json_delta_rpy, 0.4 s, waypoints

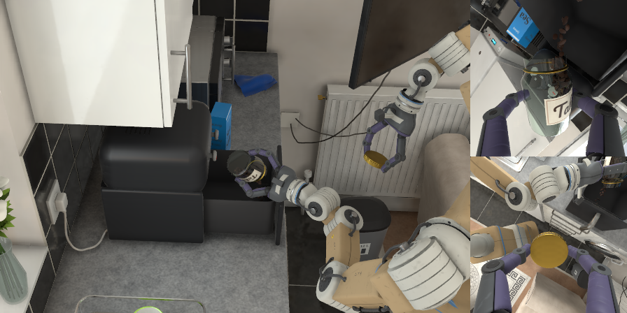R 358 -72 341, 11 33 -94, 96 -29 1, 53, tips 0 -34 146, 0 35 146. L 622 111 246, 99 13 -7, -15 72 -68, 61, tips 0 38 146, 0 -40 146. Camera -174 931 1256, 54 -53 -65, -68 -73 2

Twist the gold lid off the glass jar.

{"right": {"position": {"x": 0.1, "y": -0.1, "z": -0.2}, "grip": 0.30, "thumb": {"thumb_x": 0.0, "thumb_y": 29.9, "thumb_z": -9.8}, "index": {"index_x": 0.0, "index_y": -42.0, "index_z": -16.8}}, "left": {"position": {"x": 3.1, "y": -14.0, "z": 9.2}, "rotation": {"roll": 13.1, "pitch": 1.6, "yaw": -0.7}, "grip": 0.37, "thumb": {"thumb_x": 0.0, "thumb_y": -29.8, "thumb_z": -7.9}, "index": {"index_x": 0.0, "index_y": 44.3, "index_z": -14.7}}}
